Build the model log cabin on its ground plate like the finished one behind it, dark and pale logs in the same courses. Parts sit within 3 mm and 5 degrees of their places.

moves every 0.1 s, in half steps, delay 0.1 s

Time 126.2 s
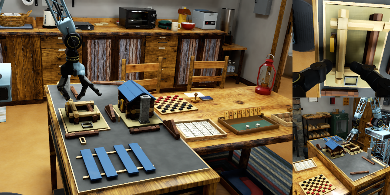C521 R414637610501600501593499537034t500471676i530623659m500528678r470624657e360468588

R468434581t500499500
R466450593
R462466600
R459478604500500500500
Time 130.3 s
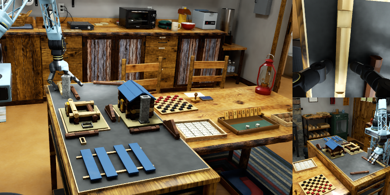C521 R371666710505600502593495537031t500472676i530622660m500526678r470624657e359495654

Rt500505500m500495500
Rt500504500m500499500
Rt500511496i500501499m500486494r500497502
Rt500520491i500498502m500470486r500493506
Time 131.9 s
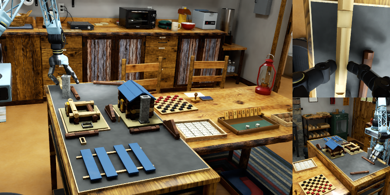C521 R371654710505600502593494537017t500480675i530601674m500520677r470599675e359490648

R502388498i500497501r500498500e480448424
R508390492i500497501
R519400471i500497501r500497501
R531416450
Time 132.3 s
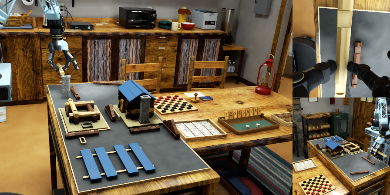C521 R372632709505600502593494537017t500480675i530597675m500520677r470596675e355479633

R549442427
R558466414
R561488407
R561500407500500500500
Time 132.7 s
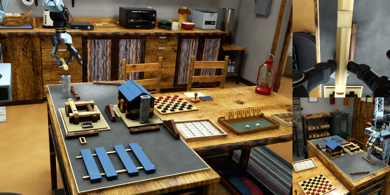C521 R382621694505600502593494537017t500480675i530595676m500520677r470595676e352471617

R561508407
R561514407
R561518407
R559520406
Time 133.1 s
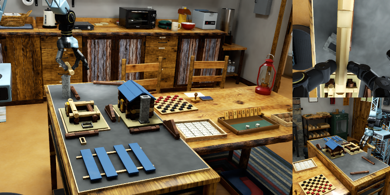C521 R395623676505600503593494537017t500480675i530595676m500520677r470595676e352469607

R559522406
R559522406
R561520407
R561520407500500498500
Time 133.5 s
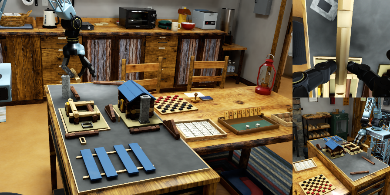C521 R408628657505600503593494537017t500480675i530595676m500520677r470595676e356468601

R559520408
R559520408
R559520408
R561524409
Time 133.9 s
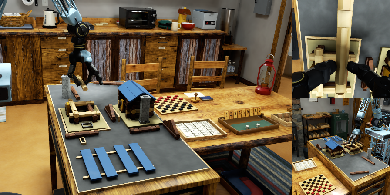C521 R420632638506600503593494537017t500480675i530595676m500520677r470595676e362469596

R558532410
R555540416
R543550432
R531558451
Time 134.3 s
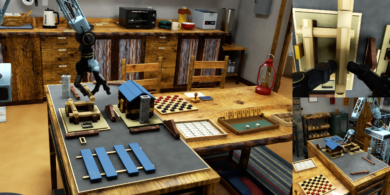C521 R432639621505600503593494537017t500480675i530595676m500520677r470595676e371472590

R516550475
R506534491
R500516500
hold
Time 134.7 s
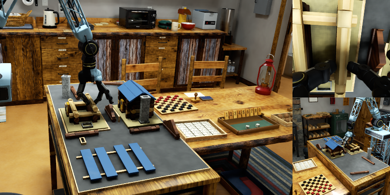C521 R435648616506600503593494537017t500480675i530595676m500520677r470595676e382477590

R500500500
hold
hold
hold
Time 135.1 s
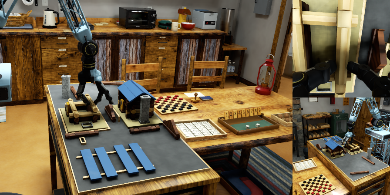C521 R435648616506600503593493537017t500480675i530595676m500520677r470595676e382478590

R500502500
R500506500
R500510500500502498500
R500512500
R498512500
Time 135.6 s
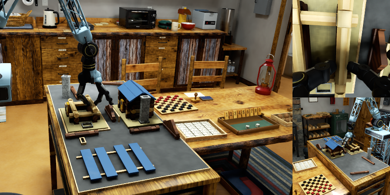C521 R435650616507600503593493536017t500480675i530595676m500520677r470595676e383478591

R498512500
R500512500
R500510500
R500508500
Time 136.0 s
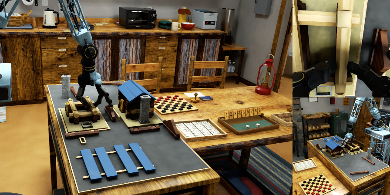C521 R435652616507600503593493536017t500480675i530595676m500520677r470595676e385479592

R498508500
R500506500t500511496m500480492
R500504500t500499500m500499500
Rm500501500
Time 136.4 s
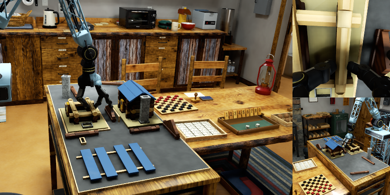C521 R435654616507600503593492536018t500478675i530595676m500520677r470595676e386480593

hold
Rt500499500
Rm500500499
Rt500496500m500503500
Rt500496500m500504500
hold
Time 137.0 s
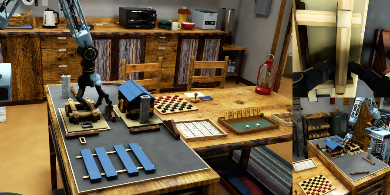C521 R435654616507600503593492536023t500476675i530595676m500523677r470595676e386480593

Ri500514492r500514492
Rt500498500i500520489r500517491
Ri500520488r500517490
Ri500515489r500515490
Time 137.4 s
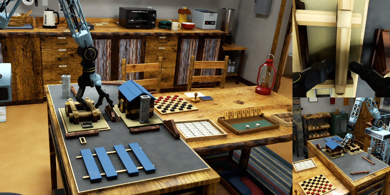C521 R435654616507600503593492536030t500473675i530607670m500526678r470605671e386480593

Ri500510492r500513490
Ri500507494r500510492
R500494500i500504496r500506495
R500482500i500502498
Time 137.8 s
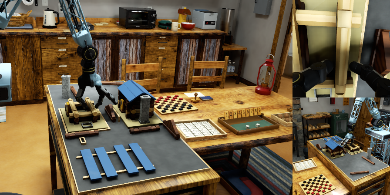C521 R435654616507600503593492536031t500472675i530622659m500526678r470622660e386480593

R500462500500504500500
R502438498500510500500e450470475
R511422496500520500500e440464475
R523414489500530502500e439466481
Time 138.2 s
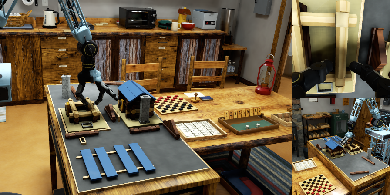C521 R435647616507600503594492533031t500472675i530624657m500526678r470625657e380477590

R538422484499536504500
R552440477499538504500
R562464470500538502500t500499501
R566484467500538502500
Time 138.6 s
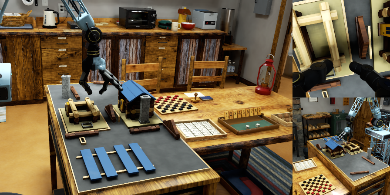C521 R442631613506600501599494511031t500472675i530625657m500526678r470625657e371472587

R566496467500538502500
R564506469500538502500
R562512468500538502500
R561516472500538502500
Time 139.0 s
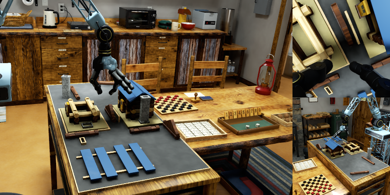C521 R455629607504600500599496484032t500471676i530625657m500526678r470625657e378475587

R559520472500538500500
R557524472500538500500
R557524472502538500500
R557526472502538500500
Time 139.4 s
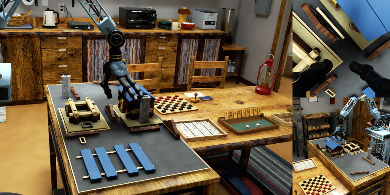C521 R468633601502600499590498457032t500471676i530625657m500526678r470625657e388481589

R557528473500538500500
R557530472500538502500
R559532474502538500500
R560534468502538500500
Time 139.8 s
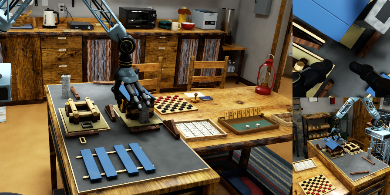C521 R479639596500600500576499435032t500471676i530625657m500526678r470625657e398488590

R562536468500538500500
R564542469500538500500
R561550472502536500500
R553554473502532498500
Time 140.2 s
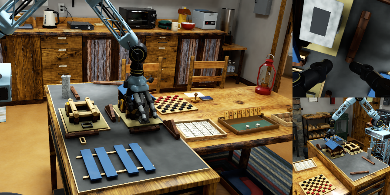C521 R491645591499600500558501419032t500471676i530625657m500526678r470625657e409498591

R537550479500524498500
R520540492500516498500
R509524498500508498500
hold
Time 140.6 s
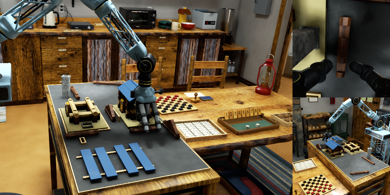C521 R501657586499600502539502408032t500471676i530625657m500526678r470625657e418508590

hold
hold
hold
R498512502
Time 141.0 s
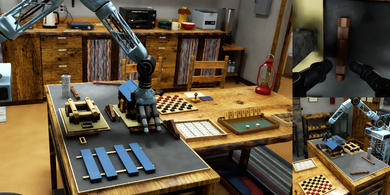C521 R501658586500600502538502407032t500471676i530625657m500526678r470625657e419509590

R498522502
R496532501
R498532500498502500500
R498528500
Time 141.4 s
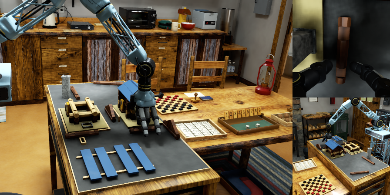C521 R501661586500600502538502408032t500471676i530625657m500526678r470625657e420510591

R500518502
R500510500
hold
hold
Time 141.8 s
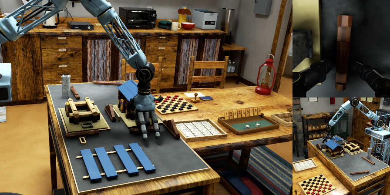C521 R500666586500600501537501407032t500471676i530625657m500526678r470625657e422513591

Rt500503500m500499501
Rt500506500m500496501
Rm500496500
Rt500506500m500494500
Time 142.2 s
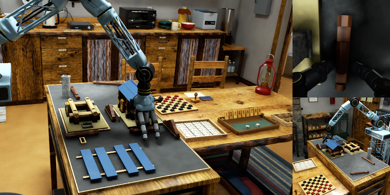C521 R501666586500600501537501407027t500474676i530625657m500525678r470625657e422513591

Rt500505500m500494500
Rt500502499m500498499
Rt500511495i500496503m500484493r500497502
Rt500520491i500493506m500470485r500493506
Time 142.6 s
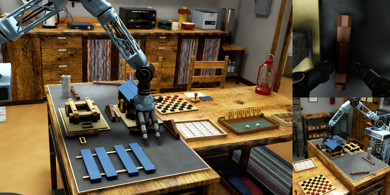C521 R501666586500600501537501407021t500477676i530624657m500522678r470625657e422513591

Rt500522490i500492506m500467484r500493506
Rt500522490i500492506m500465483r500492506
Rt500523490i500492506m500464482r500492506
Rt500523489i500492505m500463481r500492506
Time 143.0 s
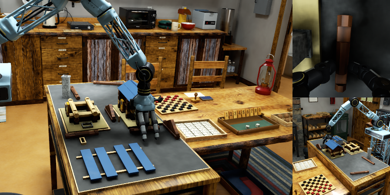C521 R500666586500600501537501407017t500480675i530615664m500520677r470616664e422513591

Ri500492505r500492505
R500498500i500492505r500492505
R500492500i500492505r500492505
R500486500i500492504r500492505
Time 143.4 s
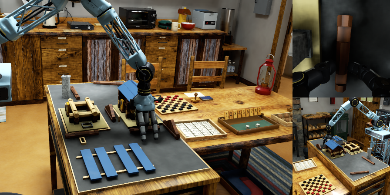C521 R501666586500600501537501407017t500480675i530606670m500520677r470606671e422513591

R498474502t500524489i500492504m500462480
R498466502i500493504
R498458500
R498456500
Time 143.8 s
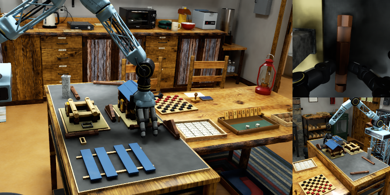C521 R500660586500600501537501407017t500480675i530597675m500520677r470599675e420510592

R496452501
R494448501
R489442502
R487434501
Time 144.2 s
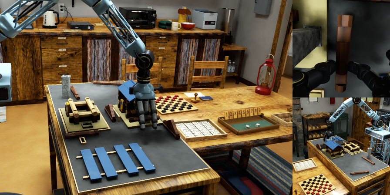C521 R499650586500600501537501407017t500480675i530595676m500520677r470599675e415505592

R476424505e454452496
R466416507e444444496
R453412508498500500500e433438500
R443416510
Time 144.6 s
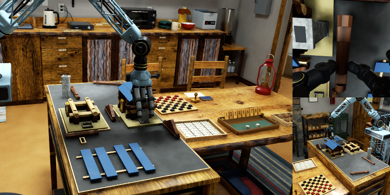C521 R494635587500600501537501407017t500480675i530595676m500520677r470599675e406495591

R430424513
R417434515
R408448517
R402460518500500500500
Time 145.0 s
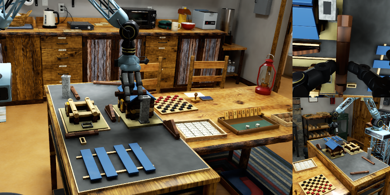C521 R479620590501600500537500407017t500480675i530595676m500520677r470599675e389482591

R400472519
R398478519
R396488518
R396498518498500502500
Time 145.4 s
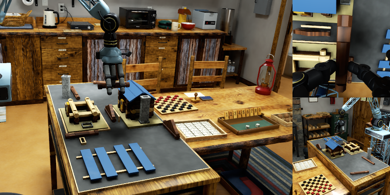C521 R458615593502600500537500407017t500480675i530595676m500520677r470599675e371472590

R396514518
R402528520
R410548517
R423566514500500500500
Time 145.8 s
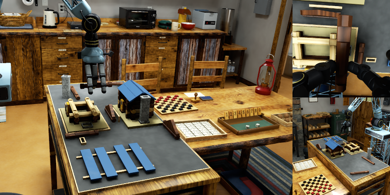C521 R437618596502600499537499407017t500480675i530595676m500520677r470599675e357467589

R440582512
R458590507
R474588505
R487576501
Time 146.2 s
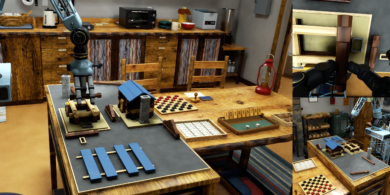C521 R426635598502600499537498407017t500480675i530595676m500520677r470599675e361468591

R496554501
R498534500
hold
R500504500
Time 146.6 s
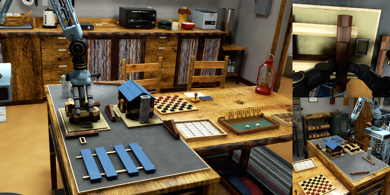C521 R425646598502600499537498407017t500480675i530595676m500520677r470599675e372473595

hold
hold
R500502500
R500506502498500500500
R500510502
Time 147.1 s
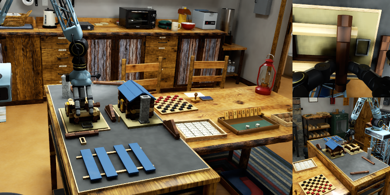C521 R425646598502600499537498407017t500480675i530595676m500520677r470599675e373473595

R500510502498500500500
R500510500
R500512500
R502512500t500523490
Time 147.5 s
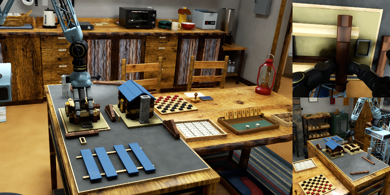C521 R425648599502600498537497407017t500480675i530595676m500520677r470599675e374474597

R500512500
R500510500
R498508500
R500506500t500514495m500476490
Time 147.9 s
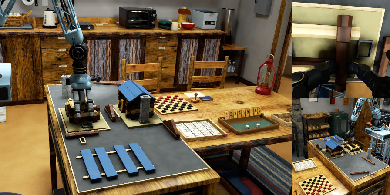C521 R425650599502600498537497407017t500480675i530595676m500520677r470599675e377476597

Rt500502499m500495499
Rt500499500m500501500
hold
hold
